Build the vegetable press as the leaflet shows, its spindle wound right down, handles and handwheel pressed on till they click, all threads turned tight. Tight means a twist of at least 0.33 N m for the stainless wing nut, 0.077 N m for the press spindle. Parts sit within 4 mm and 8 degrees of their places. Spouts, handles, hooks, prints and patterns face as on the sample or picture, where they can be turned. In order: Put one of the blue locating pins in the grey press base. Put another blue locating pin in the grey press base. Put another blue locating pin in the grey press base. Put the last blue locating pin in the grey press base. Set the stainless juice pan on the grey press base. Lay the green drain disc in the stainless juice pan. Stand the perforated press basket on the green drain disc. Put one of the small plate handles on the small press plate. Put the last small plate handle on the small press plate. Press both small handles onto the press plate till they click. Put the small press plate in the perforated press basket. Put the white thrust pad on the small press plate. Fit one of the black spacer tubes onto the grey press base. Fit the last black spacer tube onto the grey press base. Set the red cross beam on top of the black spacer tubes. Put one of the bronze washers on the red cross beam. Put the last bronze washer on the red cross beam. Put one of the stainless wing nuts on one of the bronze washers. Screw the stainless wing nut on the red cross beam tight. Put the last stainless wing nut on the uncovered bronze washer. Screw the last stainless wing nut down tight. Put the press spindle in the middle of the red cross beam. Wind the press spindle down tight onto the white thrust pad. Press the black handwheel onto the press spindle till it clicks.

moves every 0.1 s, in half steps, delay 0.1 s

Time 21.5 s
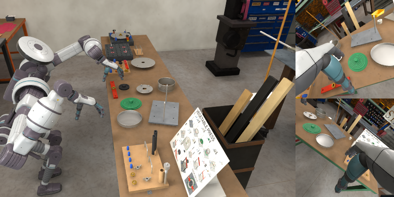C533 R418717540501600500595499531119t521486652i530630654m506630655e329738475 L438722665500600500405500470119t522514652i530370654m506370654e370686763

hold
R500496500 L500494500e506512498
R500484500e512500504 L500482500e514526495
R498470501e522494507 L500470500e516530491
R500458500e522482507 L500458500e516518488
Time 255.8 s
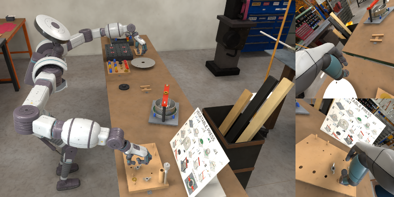C533 R494758484502600501599498513022t524529633i525587635m509554592e356684485 L490728816500600501411499546016t521460653i530424655m506424655e358687817

R487522468498462501500e520526501
R485524469500464500500
R485528469501464502500
R486532470500464503500
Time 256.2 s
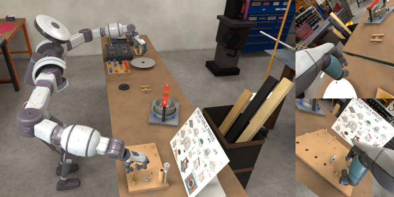C533 R491763477502600501592498539022t524529633i525587635m509554592e359689486 L490728816500600501411499546016t521460653i530424655m506424655e358687817

R491534477498470501500
R491532484498480501500
R494522492498490501500
R498510497500496500500
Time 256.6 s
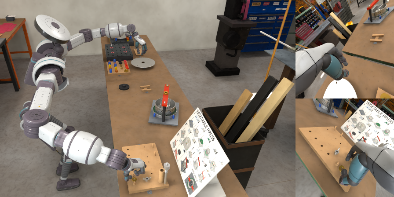C533 R489770472501600500582499557022t524529633i525587635m509554592e366691487 L490728816500600501411499546016t521460653i530424655m506424655e358687817

hold
hold
R500508500
R500516500500500503500
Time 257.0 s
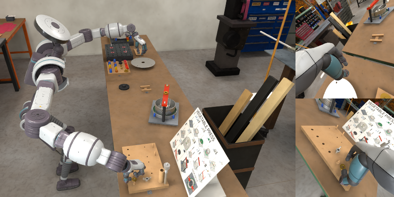C533 R489771472501600501581499559022t524529633i525587635m509554592e367691487 L490728816500600501411499546016t521460653i530424655m506424655e358687817

R500518500
R501516502
R500516500
R499516498
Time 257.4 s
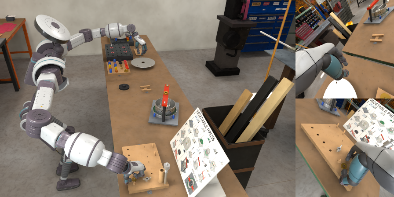C533 R489774472500600500581500559022t524529633i525587635m509554592e368691487 L490728816500600501411499546016t521460653i530424655m506424655e358687817

hold
hold
hold
Rt500504500i500497501
Rt500505500i500496501
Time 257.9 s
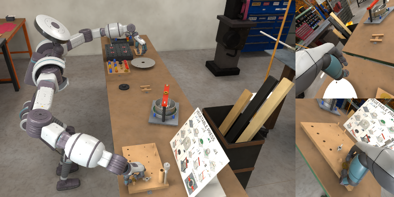C533 R489776472500600501581500559022t524529633i525587635m509554592e369691487 L490728817500600501411499546016t521460653i530424655m506424655e358687817

hold
Rt500503500i500495501
Ri500495500
Ri501495500
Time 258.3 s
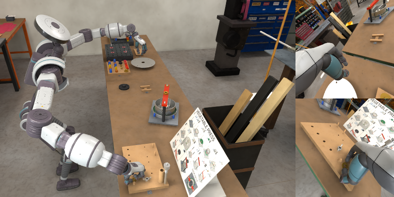C533 R489776472500600501581500559015t524534633i526583635m509554592e369691487 L490728817500600501411499546016t521460653i530424655m506424655e358687817

Rt500502500i501495500
Rt500503500i500496501
Rt500503500i500496501
Rt500499500i500501501
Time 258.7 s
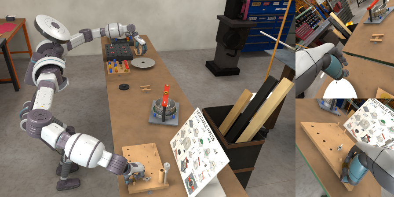C533 R489776472500600501581500559010t524536634i527577635m509554592e369691487 L490728817500600501411499546016t521460653i530424655m506424655e358687817

Rt500502498i500498499m500500499
Rm500500497
Rt500503499i500496499m500500496
hold
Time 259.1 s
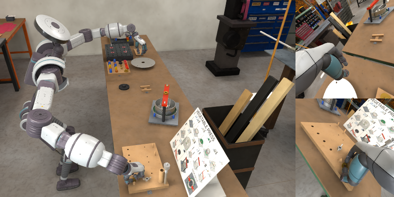C533 R489776472500600500581500559009t524536633i526577635m509554591e369691487 L490728817500600501411499546016t521460653i530424655m506424655e358687817

Rt501504499i501496499m500500497
Rt501505499i501495499m500500497
Rt501506498i501495498m500500497
R499500498
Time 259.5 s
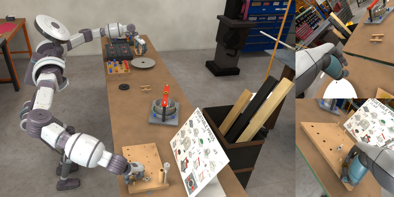C533 R489776472500600500581500559009t524536633i527576635m509554587e369691487 L490728817500600501411499546016t521460653i530424655m506424655e358687817

R499494498t501507498i501493498m500500498
R500486500
R500482500t500508497i501492497m500501497
R501478504t501510496i502491496
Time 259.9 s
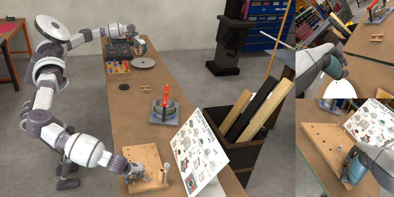C533 R489774471500600500581500559009t524536634i527576636m509554585e368691487 L490728816500600501411499546016t521460653i530424655m506424655e358687817

R503474508
R511468526500502500500t501511496i502490495m500500498
R520462552500506500500
R529458575500508500500t501512495i501489494m500500498
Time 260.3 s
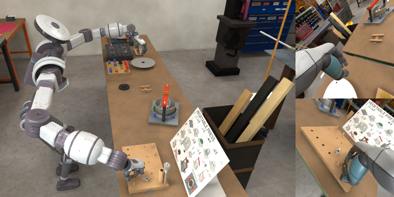C533 R489769474500600500581500558009t524536634i527576636m509555582e367690487 L490728816500600501411499546016t521460653i530424655m506424655e358687817

R534458589500510500500e494496499
R535460595500510500500e500500500
R538462598500510500500m500501498
R538464598502510499500
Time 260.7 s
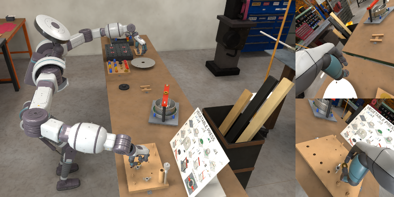C533 R496760491500600500585500553009t524536634i526576636m509555580e366689486 L490728817500600501411499546016t521460653i530424655m506424655e358687817

R538466598502510499500
R538466598502510499500
R538468598500510500500
R538468598500510500500
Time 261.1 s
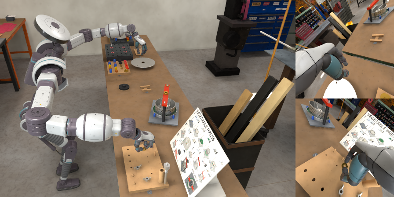C533 R503753512500600500589500546010t524536634i526576636m509556578e370687487 L490728816500600501411499546016t521460653i530424655m506424655e358687817

R538468598502510499500
R538468598502512499500
R538468598500512500500
R538468598499510498500
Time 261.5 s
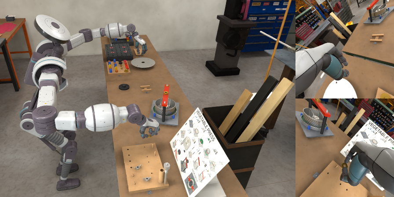C533 R510746533500600501592500539010t524536634i526576636m509556578e379687489 L490728816500600501411499546016t521460653i530424655m506424655e358687817

R538468598499510498500
R536468599500510500500
R538468598500510500500
R538468598500512500500
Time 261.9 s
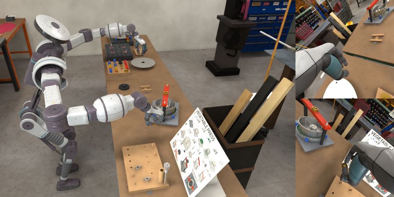C533 R518739554500600500595500532010t524536634i526576636m509556578e391687494 L490728816500600501411499546016t521460653i530424655m506424655e358687817

R539470600500512500500e575496533
R539470600500510500500e577490539
R539470600499510498500
R538472598499510498500
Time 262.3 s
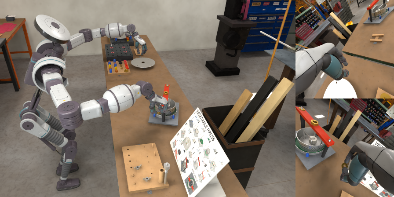C533 R525733575499600501597500524010t524536634i526576636m509556578e407686501 L490728816500600501411499546016t521460653i530424655m506424655e358687817

R537474601502510499500
R534480593502510499500
R532490583499510498500
R523500560e544492538
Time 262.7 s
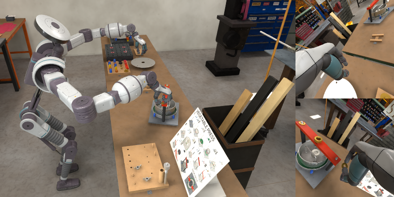C533 R533728595500600501599500517010t524536634i526576636m509556578e422685512 L490728817500600501411499546016t521460653i530424655m506424655e358687817

R511512534500504500500
R505514511
R500514500
hold
